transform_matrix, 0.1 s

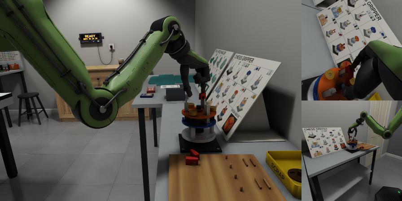R 568 -213 184, 5 -14 -99, 100 0 5, 30, tips 15 16 124, 15 79 126, 6 43 74, -10 40 66. Base. Camera 52 -676 352, 56 78 -27, 80 -59 -5
matrix: 0.006 0.999 0.046 0.568 0.990 0.000 -0.141 -0.213 -0.141 0.047 -0.989 0.184; gripper: 0.030; thumb: 0.015 0.016 0.124; index: 0.015 0.079 0.126; middle: 0.006 0.043 0.074; ring: -0.010 0.040 0.066
base: 0.000 0.000 0.000

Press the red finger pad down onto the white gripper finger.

matrix: 0.000 1.000 -0.003 0.565 0.990 0.000 -0.140 -0.215 -0.140 -0.003 -0.990 0.169; gripper: 0.015; index: 0.017 0.070 0.126; ring: -0.010 0.040 0.065
